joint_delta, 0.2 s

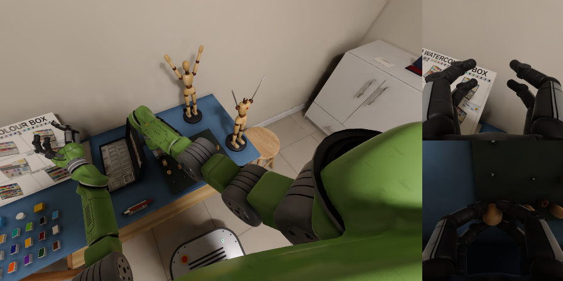R joints -25 36 27 24 147 105 -17, 595 44 782, 0 0 -100, -99 -16 0, 10, tips 18 -14 146, 18 13 146, -18 13 146, -18 -12 145. L joints 10 -31 78 36 -142 -31 -98, 656 358 1028, 88 39 27, 32 -91 26, 51, tips 19 34 147, 18 -34 146, -18 -34 147, -18 34 146. Torso joints 683. Base. Head -23 56. Camera 99 -26 1518, 52 -22 -83, -39 -92 0

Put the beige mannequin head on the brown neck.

R500495514502493515493490t500505498i500494498m500493498r500505499 L500500500500500500500499t500500500i500500500m500500500r500500500 B500500500
